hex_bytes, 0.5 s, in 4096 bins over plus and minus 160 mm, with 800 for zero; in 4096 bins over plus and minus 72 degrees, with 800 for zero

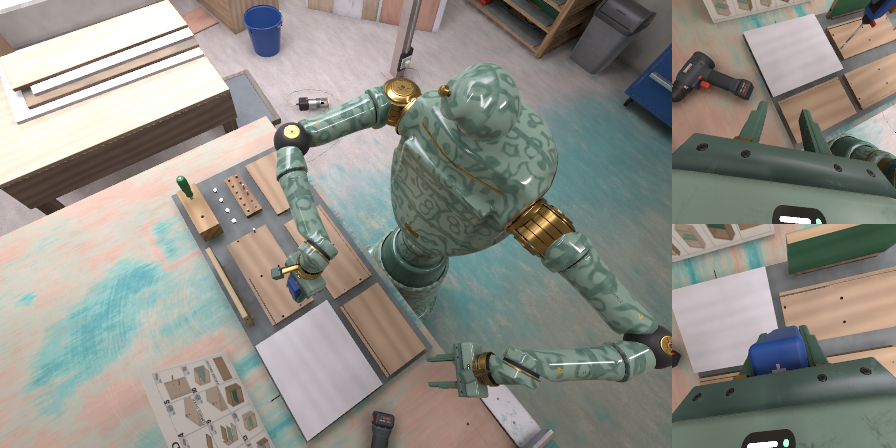R -73 976 283, -30 94 -19, -57 -1 82, 42. L 271 937 76, -64 77 2, 3 0 100, 45. Base. Camera 1183, 3 89 45, 100 -4 0

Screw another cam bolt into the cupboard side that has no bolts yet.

8878EF658800800800B66800800800800800800983800800800
